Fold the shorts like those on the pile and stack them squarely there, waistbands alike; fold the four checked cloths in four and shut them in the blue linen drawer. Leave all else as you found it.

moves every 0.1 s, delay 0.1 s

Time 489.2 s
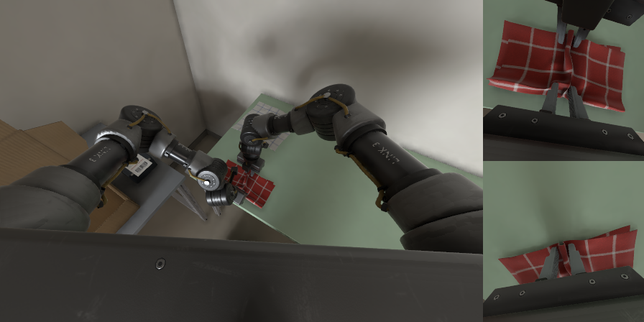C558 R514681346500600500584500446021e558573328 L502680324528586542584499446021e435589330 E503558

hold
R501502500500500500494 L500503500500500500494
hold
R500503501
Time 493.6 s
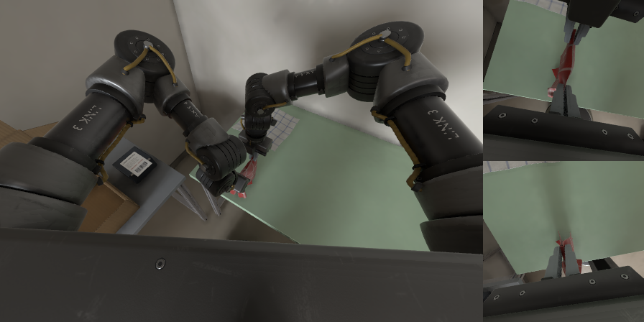C558 R516645343500600500585500447009e568546330 L503645321526587542584500446003e456551336 E503558

hold
hold
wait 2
R500502500498500501500 L500499500498500501500
R500503500496500503500 L500497500496500502500
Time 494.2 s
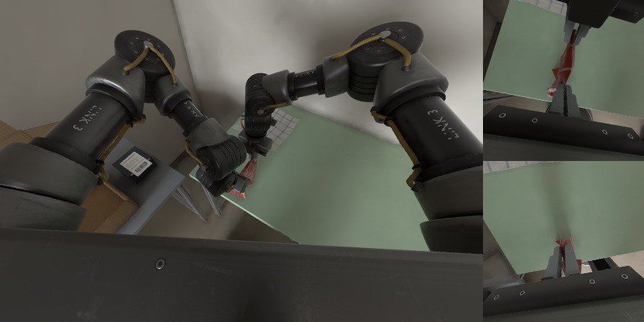C558 R516646343500600500585500447009e568546330 L503645321526587542584500446003e456551336 E503558

R500505500495500504500 L501495501495500503500
R500506500494501505500 L501495502494500504500
R501506500493501505500 L501495502493500504500
R501506500493500505500 L501495502493500504500
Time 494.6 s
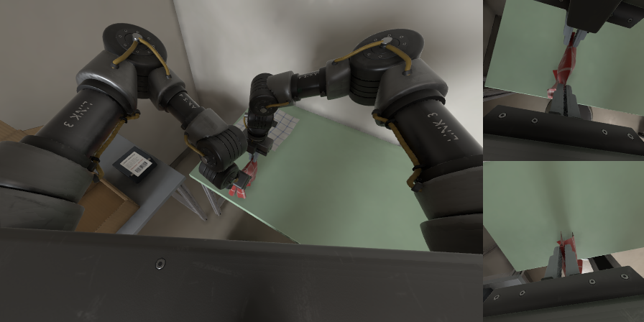C558 R516648343495600492584500446009e570548330 L503643322522591535584500446003e453549336 E503558

R499507499492500505500 L501494502493500504500
R499507498492500505500 L501494502492500505500
R499507498491500506500 L502493502491500505500
R499507497491500506500 L502493503491500505500
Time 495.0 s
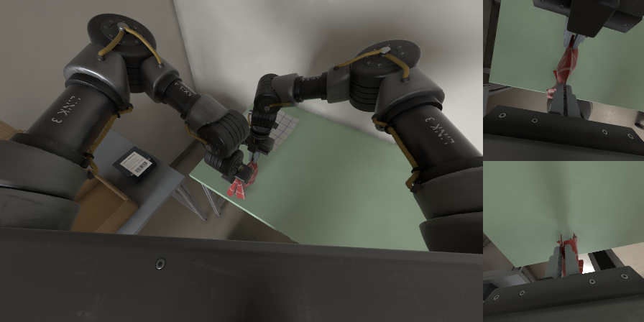C558 R516650343488598482584500446009e573552331 L504641323516595526584500446003e450545337 E503558

R498507497490500506500 L502493503491500506500
R498507497490500506500 L502493504491500506500
R498506497491500506500 L503493504491500506500
R498505497491500506500 L503493504491500506500
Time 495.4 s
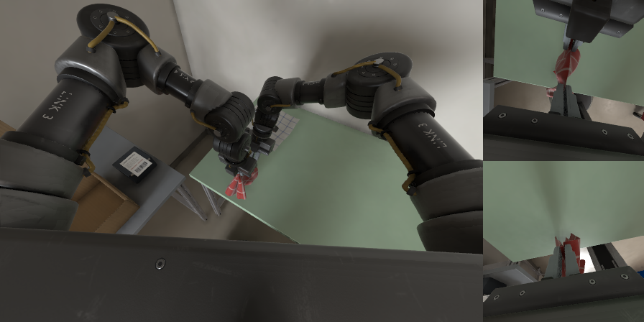C558 R515653342480593469584500446009e574557330 L504638324509599514584500446003e449542336 E503558

R498504496491500506500 L503494504491500506500
R498503496491500506500 L503493505492500505500
R498502496492500506500 L503493505492500505500
R498501496492500505500 L502493504493500505500
